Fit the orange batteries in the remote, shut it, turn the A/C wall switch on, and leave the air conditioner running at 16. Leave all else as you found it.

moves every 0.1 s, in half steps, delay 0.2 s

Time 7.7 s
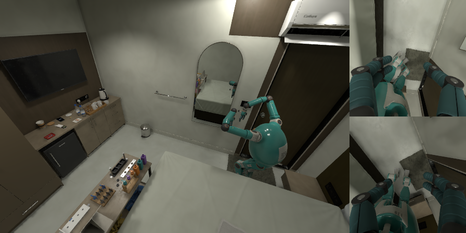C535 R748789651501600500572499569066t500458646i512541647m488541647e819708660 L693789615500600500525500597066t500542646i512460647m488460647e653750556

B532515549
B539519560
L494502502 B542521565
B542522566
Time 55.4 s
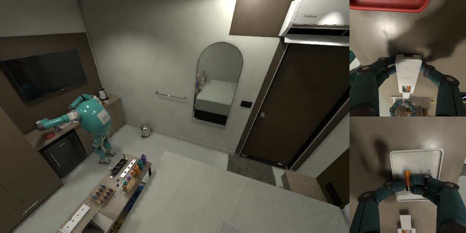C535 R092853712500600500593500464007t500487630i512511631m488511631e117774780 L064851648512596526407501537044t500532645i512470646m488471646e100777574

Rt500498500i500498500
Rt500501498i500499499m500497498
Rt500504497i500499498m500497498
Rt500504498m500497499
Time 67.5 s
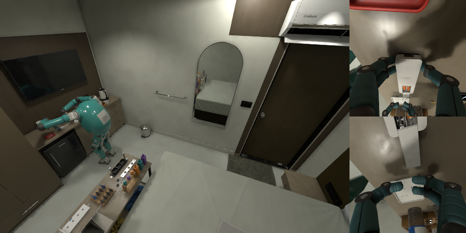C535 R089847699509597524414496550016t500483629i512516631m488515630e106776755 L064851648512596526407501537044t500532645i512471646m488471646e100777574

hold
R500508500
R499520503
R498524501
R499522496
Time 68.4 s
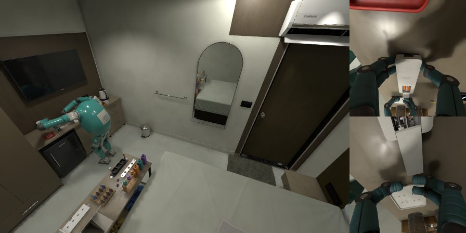C535 R088853698510596524414496550016t500483629i512516631m488515630e106779752 L064851648512596526407501537044t500532645i512471646m488471646e100777574

R493500481
R497500492
hold
hold
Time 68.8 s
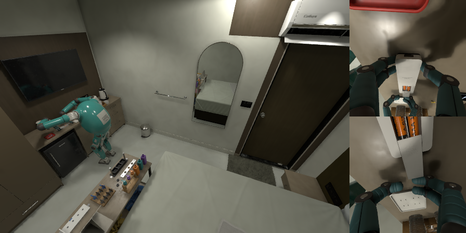C535 R086853694510596524414496550016t500483629i512516631m488515630e106780748 L064851648512596526407501537044t500532645i512471646m488471646e100777574

R497500491
R493498479
R491498474
R491500474
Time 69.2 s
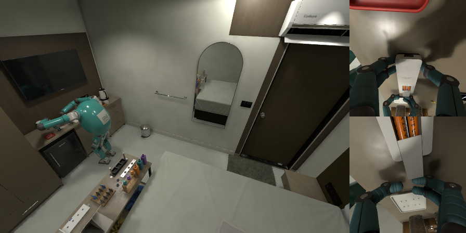C535 R086853692509597524414496550016t500483629i512516631m488515630e106780746 L064851648512596526407501537044t500532645i512471646m488471646e100777574

R490500476
R492498477
R493498481
R495500485
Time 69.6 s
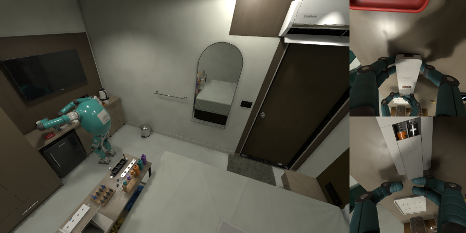C535 R083852686510596524414496550016t500483629i512516631m488515630e105780740 L064851648512596526407501537044t500532645i512471646m488471646e100777574

R495500487e501494485
R495498487
R496498489
hold
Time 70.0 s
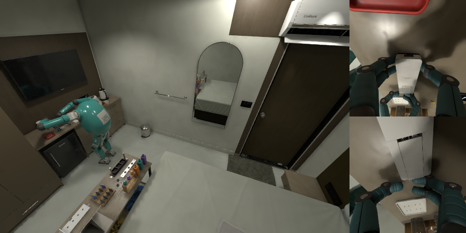C535 R082852684510596525414496551016t500483629i512517631m488515630e105779737 L064851647511596526407501536044t500532645i512471646m488471646e100777574

Ri500498499
hold
R499496498
R501484508i500497498
R502468518
R503450527
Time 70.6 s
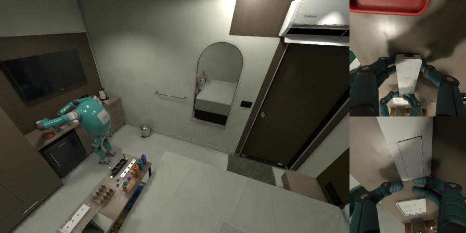C535 R082851684510597524414496550016t500483629i512516631m488515630e105779738 L064851647512596526407501537044t500532645i512470646m488471646e100777574

R504444528i500501500
R504464518i500501501
R501488504
hold
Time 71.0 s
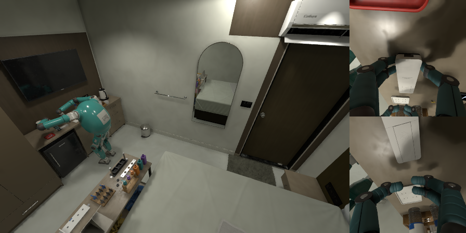C535 R083841689509597524414496550015t500483629i512515630m488515630e105774744 L064851648512596526407501537044t500532645i512471646m488471646e100777575

hold
Rt500500501m500501501
Rt500494507i500507507m500507507
Rt500478515i500525516m500525516
Rt500456517i500540517m500540517
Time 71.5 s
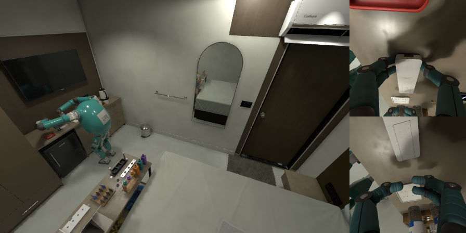C535 R083841689509597524414496550018t500482631i512516632m488517632e105773744 L064851648512596526407501537044t500532645i512471646m488471646e100777575

Rt500453510i500547510m500546510
Rt500463502m500533502
Rt500480497i500518498m500518498
Rt500491498i500510498m500511498
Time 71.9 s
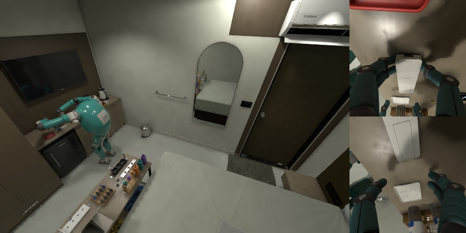C535 R083841689509597524414496550113t500434648i512564649m488563649e105773744 L064851648512596526407501537044t500532645i512471646m488471646e100777575

hold
R501498502t500504500i500498499m500497499 L500498500
R501494504496502501500t500513500i500489500m500489500 L500492500
R500486506491506505500m500489500 L500480500
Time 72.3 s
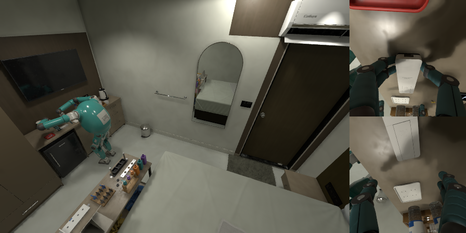C535 R083841689509597524414496550126t500426646i512572647m488572647e105773744 L064851648512596526407501537044t500532645i512471646m488471646e100777575

R501476510486512507500t500511499i500490499m500489499 L498460501502500499500
R502466512480516509500t500507499i500490499m500489499 L495442504505498496500
R502458518474518511500t500506500i500490500m500489500e514480571 L489434506512494492500
R500452523472516510500t500505500i500488500m500488500e520478582 L484436508519492489500
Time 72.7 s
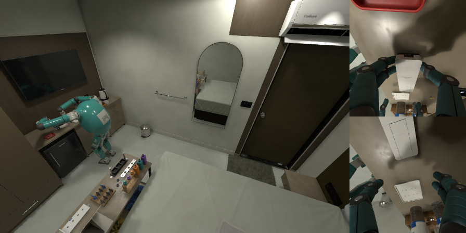C535 R083836691506599514418497557100t500441645i512558647m488557647e106772753 L064843648512595528407501536044t500532645i512470646m488471646e101773574

R495444529469512509500t500506500i500488500m500487500 L479442512524488485500t500476492i500516496m500517495
R491440535466508506500t500507500i500489500m500495500 L475452513529486481500
R484436539465506504500t500508500i500495500m500495500 L473454514531486481500
R483436542465502504500t500509500i500497500m500497500 L476456515531486481500
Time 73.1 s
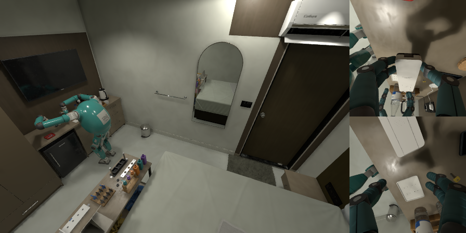C535 R082824696499599489424506565080t500447645i512544647m488544646e112768772 L059830651519587546404506528044t500532645i512470646m488470646e101772573

R483434542463500504500t500502500i500499500m500499500 L476456515531486481500
R483434544463502504500t500504500i500493499m500493499 L475456513531486481500
R483434544463502504500t500501500i500499500m500499500 L477456514530486483500t500476492i500518496m500518495
R483434542463500504500t500504500 L484458516530486483500
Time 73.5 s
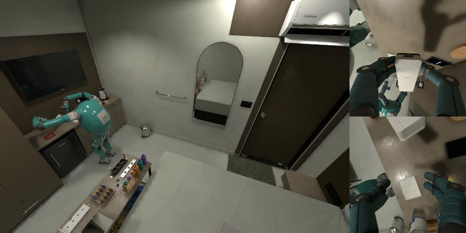C535 R078809705495593462425521562071t500453646i512541647m488542646e123767789 L054820654525570567403515520044t500531645i512470646m488470646e101775574

R480438534463500504500t500505500i500498500m500498500 L495458517531486481500
R479442526463502504500t500503500i500501500m500501500 L503458516531486481500
R479448507463502504500 L510456518531486481500
R478452491463500504500 L517456517531486481500
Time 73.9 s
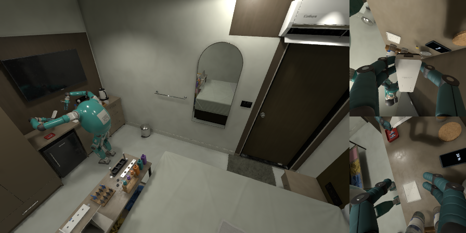C535 R074794712492578438424535555064t500458646i512539646m488539646e132769798 L052810659525549583404524514044t500531645i512470646m488470646e102779573

R477458476463500504500e499520498 L517458519531486481500
R476462468463502504500 L517458519529486481500
R476464466463502504500 L517456519529486481500
R475464464463502504500 L517456519531486481500
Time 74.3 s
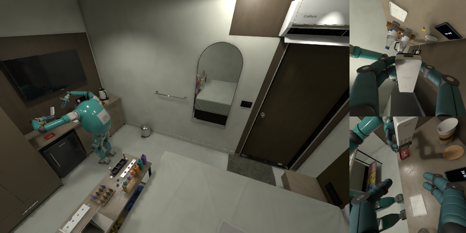C535 R068783707489554417423548542065t500458646i512540646m488541646e133774798 L056798664520522595408537510044t500531645i512470646m488470646e106784568

R477464464464502506500 L517458519532486483500
R477464464464502506500 L518458521532486483500
R475464464463500504500 L518458521531486481500e521528488
R475464464463500504500 L518458521531486481500
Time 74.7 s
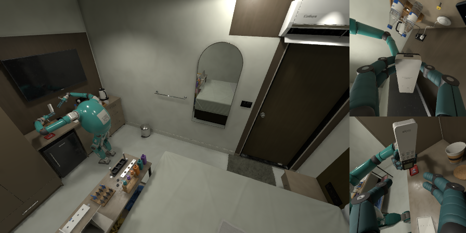C535 R064775700486533406421554530065t500458646i512540646m488541646e130783794 L060789668512500599412546510044t500531645i512470646m488470646e112790565

R477466466465502504500 L517460519528488484500
R481470471470502504500 L517466517524490485500
R486478477478502503500 L511476513519492489500
R491486486486502503500 L507484508513494494500
